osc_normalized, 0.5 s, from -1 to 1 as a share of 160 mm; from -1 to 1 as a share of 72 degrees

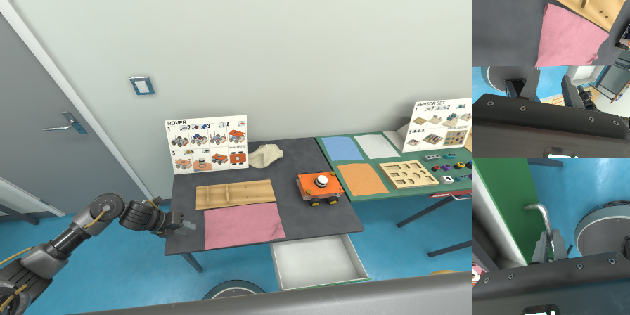R 137 -374 710, 50 1 -86, -86 -3 -50, 10. L 378 155 927, 3 -56 -83, 5 -82 56, 41. Base. Head -5 50. Camera 127 -7 1629, 64 -6 -77, -9 -100 0

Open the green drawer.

[-0.121, -0.002, 0.000, 0.000, 0.000, 0.000, 1.00, 0.000, 0.000, 0.000, 0.000, 0.000, 0.000, 0.26, 0.000, 0.000, 0.000, 0.000, 0.000]
